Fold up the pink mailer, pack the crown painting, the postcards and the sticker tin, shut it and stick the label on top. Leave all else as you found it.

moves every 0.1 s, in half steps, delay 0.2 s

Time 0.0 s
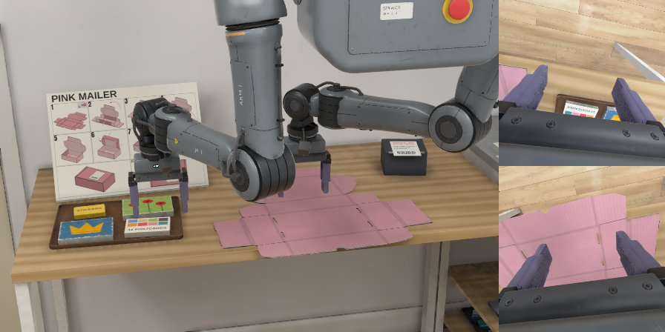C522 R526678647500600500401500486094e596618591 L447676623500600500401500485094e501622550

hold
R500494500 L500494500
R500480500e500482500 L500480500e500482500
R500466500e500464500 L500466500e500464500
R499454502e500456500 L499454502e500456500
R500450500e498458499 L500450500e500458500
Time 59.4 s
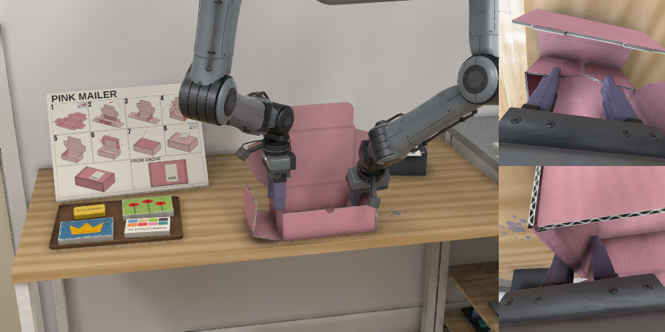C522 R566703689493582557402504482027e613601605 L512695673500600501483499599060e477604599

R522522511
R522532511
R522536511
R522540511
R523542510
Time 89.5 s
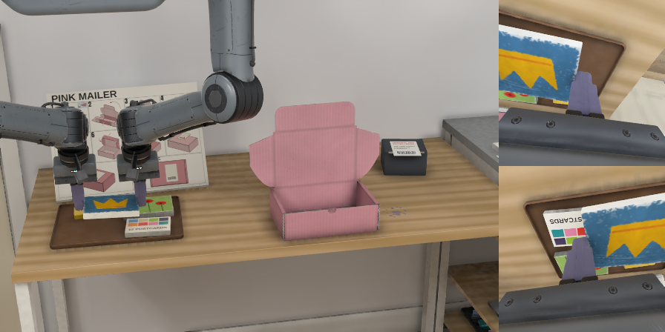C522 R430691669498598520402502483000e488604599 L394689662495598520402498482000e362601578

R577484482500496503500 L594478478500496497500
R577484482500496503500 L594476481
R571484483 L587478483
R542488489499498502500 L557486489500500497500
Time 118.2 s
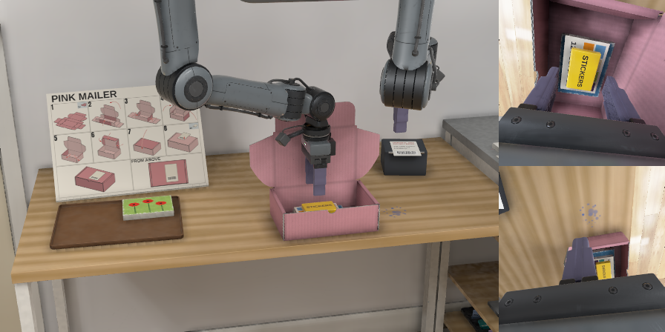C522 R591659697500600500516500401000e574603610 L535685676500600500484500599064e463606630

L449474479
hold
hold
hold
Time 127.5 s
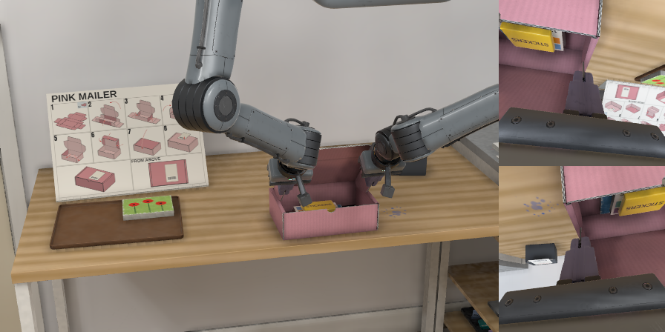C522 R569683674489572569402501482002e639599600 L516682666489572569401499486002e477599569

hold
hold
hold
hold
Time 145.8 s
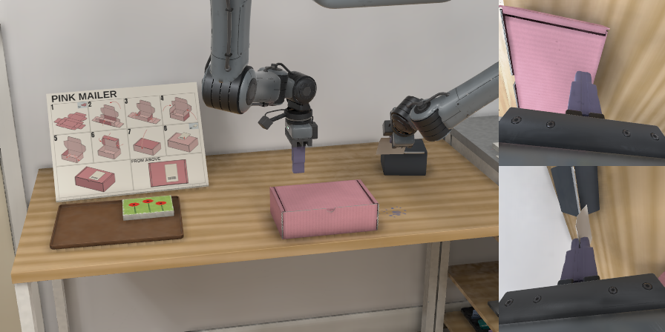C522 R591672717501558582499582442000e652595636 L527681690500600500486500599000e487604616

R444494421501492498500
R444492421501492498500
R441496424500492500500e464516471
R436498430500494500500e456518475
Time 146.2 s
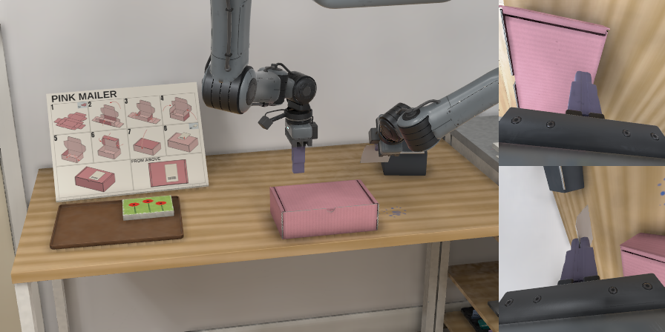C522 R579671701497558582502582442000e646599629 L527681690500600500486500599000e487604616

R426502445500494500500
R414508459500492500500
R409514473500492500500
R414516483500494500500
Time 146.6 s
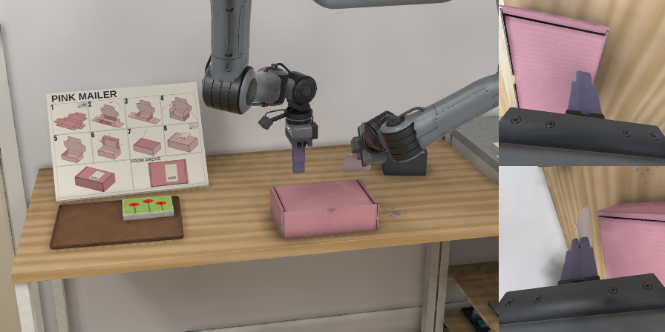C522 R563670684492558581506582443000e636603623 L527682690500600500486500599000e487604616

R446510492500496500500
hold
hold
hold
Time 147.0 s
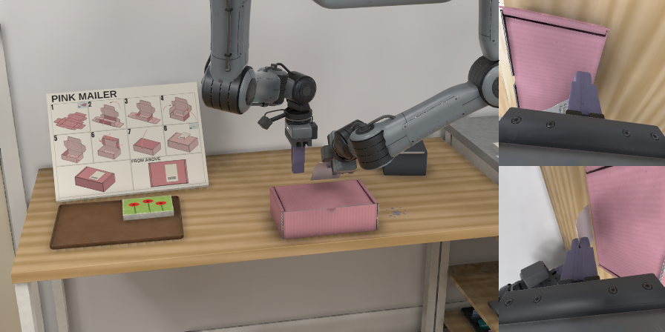C522 R546672680489557581508582443000e622606620 L527681690500600500486500599000e487604616

R501514498
R504530495500502500500 L504500501
R505538483 L527502505
R504538471e485500490 L552506508
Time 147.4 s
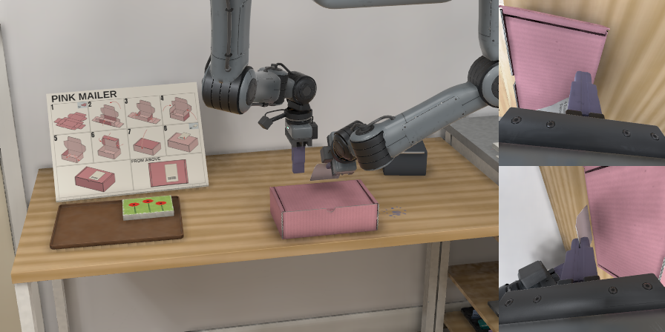C522 R546673680488557581508582443000e622606620 L527681690500600500486500599000e487604616

R507540471 L562512509
R504542477 L560518510500502500500
R502540480 L549532508
R502532486 L539542505
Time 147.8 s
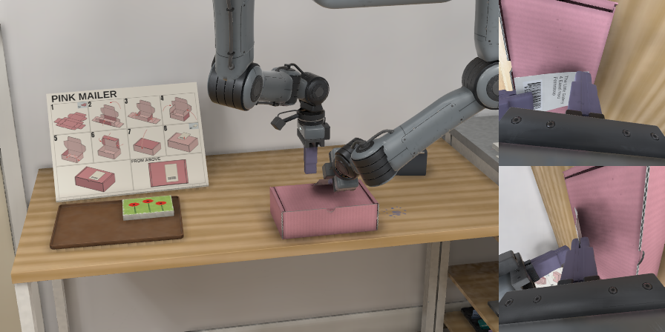C522 R547683675489557581508582443000e618606617 L536683691500600500486500599000e490603620

R504518493 L521538503
L507526501
L500518500
R498500499 L500514500
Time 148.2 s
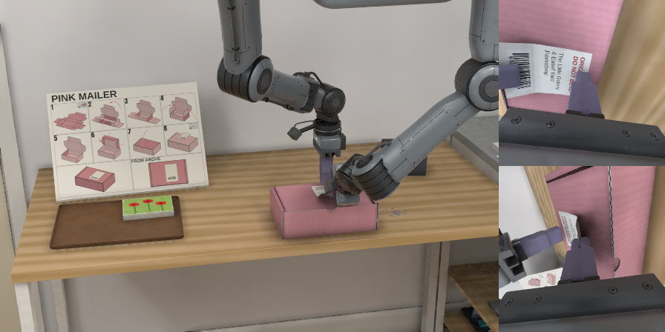C522 R548689672489557581508582443000e614606615 L545691693500600500487500599000e495601628

L500508500
L500508500
hold
hold
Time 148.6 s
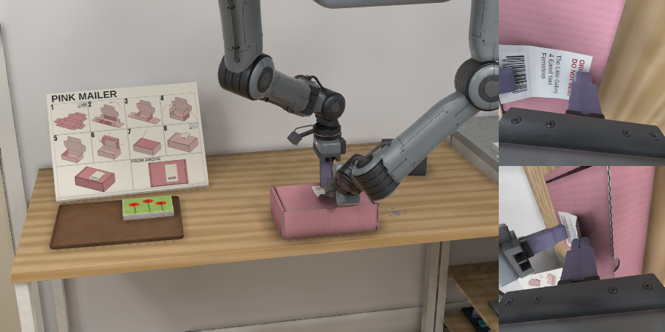C522 R548689672489557581508582443000e614606615 L545693693500600500487500599000e495601629

R498500499500500500512
hold
hold
hold
hold
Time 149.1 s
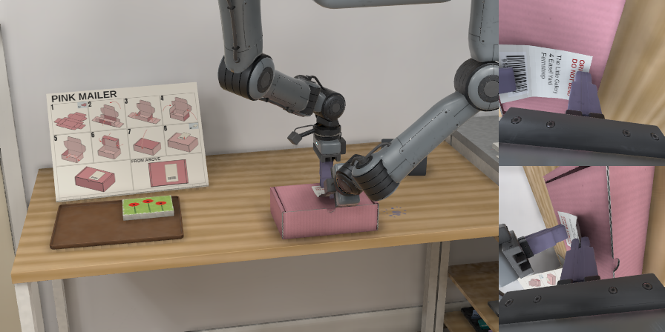C522 R547690671489557581507582443009e614606615 L545693693500600500487500599000e495601629

hold
R504498501
R504496501
R504490477
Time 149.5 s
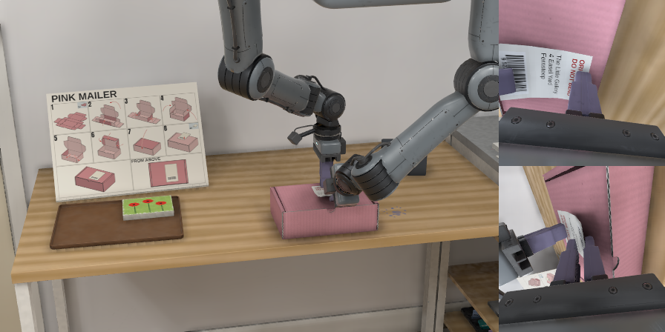C522 R547689671489557581507582443012e614606615 L545693693500600500487500599000e495601629

R509484436
R513502418
R511536435
R504560471
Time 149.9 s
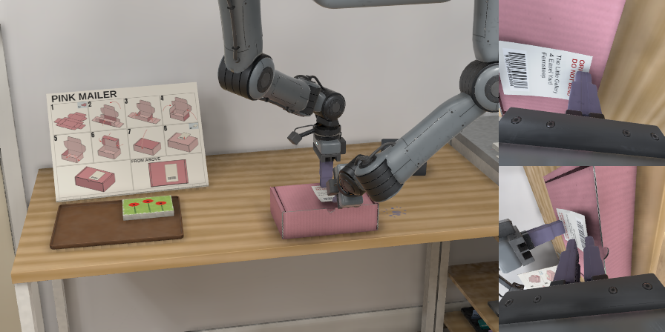C522 R549688662489558581508582443012e616605611 L545693693500600500487500599000e495601629

R499572507
R497556521 L502508489
R499526513 L504506469
L506506447
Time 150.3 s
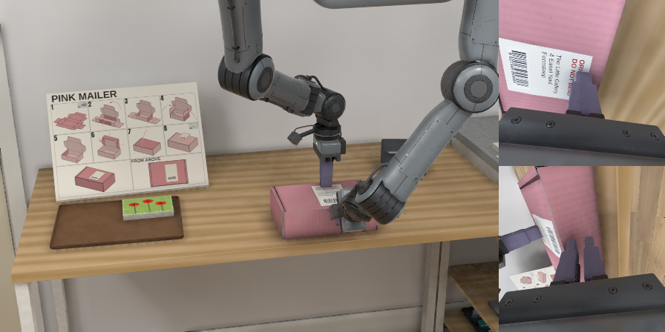C522 R549700658489557582507582444012e605604606 L545693693500600501487499599000e495601629

L509506438
L507506437
L507506437
L509506438
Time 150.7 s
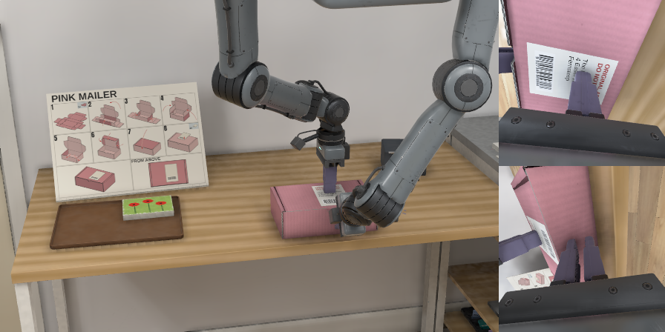C522 R549702659489557581507582443012e600604607 L546693683500600501487499599000e492603622

L507506440
R500500500 L506506454
L503506476
L501504490
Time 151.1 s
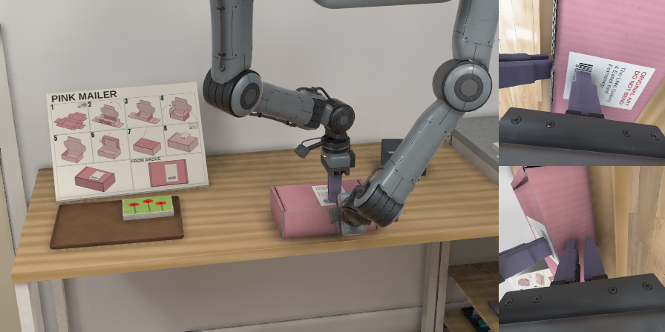C522 R549702659489557581508582443012e600604607 L548694671500600501487499599000e488605614

hold
hold
R515480483500500500540 L491468495497500500540
R532458464500500500540e582506492 L481434491497500500540
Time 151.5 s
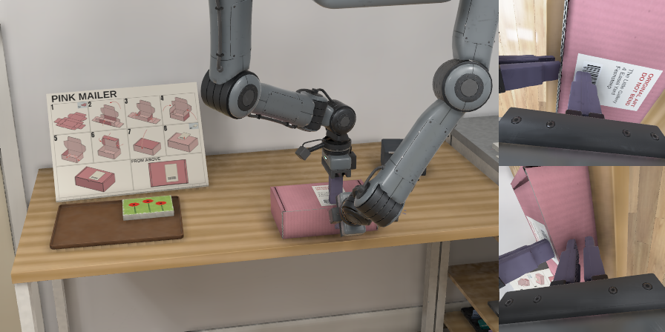C522 R549702659489557581508582443012e601604607 L548694669500600501487499599000e487605612

R551456463500500500540 L457436489500500500540
R557458481500500500539 L432454483500500500540
R560460492e590492491 L415466479500500500540
R566464497e588484479 L415472476500500500540
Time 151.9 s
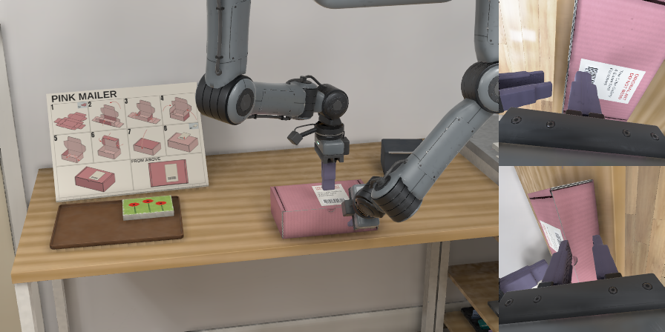C522 R557694653489558581507582443039e615605606 L541682666500600500487500599000e485605604

R571466501e582478473 L416476474500500500535
R570466505e578474475 L416476477
R568466507e576472487 L415474476
R570466505 L418474476
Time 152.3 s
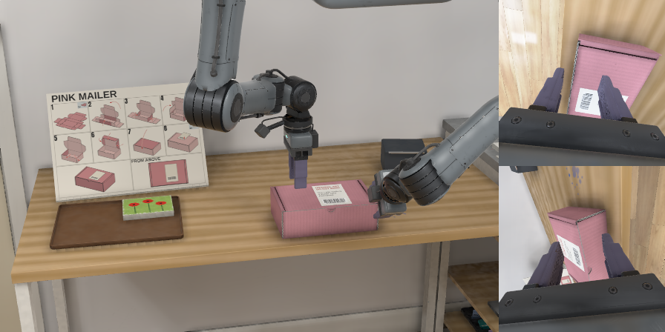C522 R572686653489558581507582443057e634601602 L522676661501600500487500599056e480604589

R570466505 L418476476
R564468506 L423478478
R537482503 L452486485
R511494502
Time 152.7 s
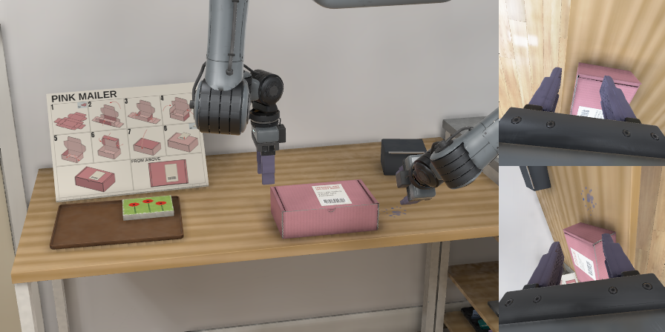C522 R587678654489558581508582443057e651595601 L503670656501600501487500599057e484602575

R499500502
hold
hold
hold
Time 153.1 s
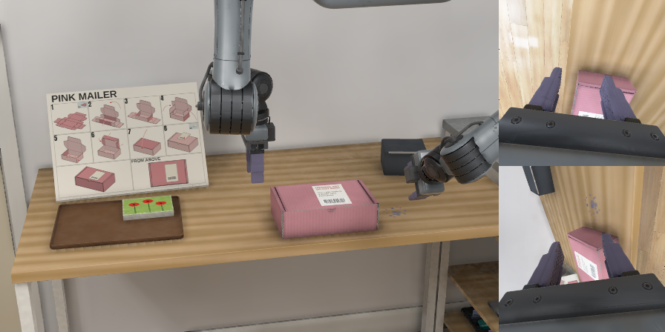C522 R590676654489557581507582443057e656592602 L499669654501600500487500599057e488601572

hold
hold
hold
hold
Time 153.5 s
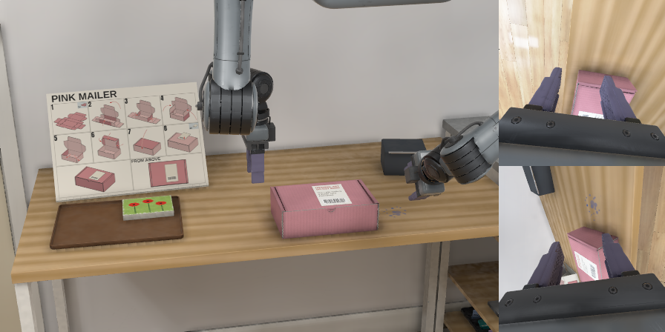C522 R590677654489557581507582443057e656593602 L499669654500600500487500599057e488601572

hold
hold
hold
hold
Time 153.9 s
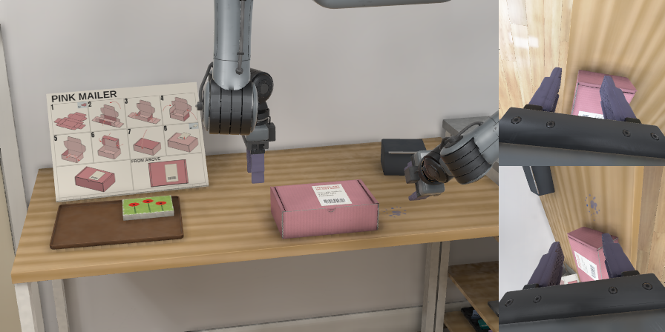C522 R590677654489557581507582443057e656593602 L499669654500600500487500599057e488601572

done
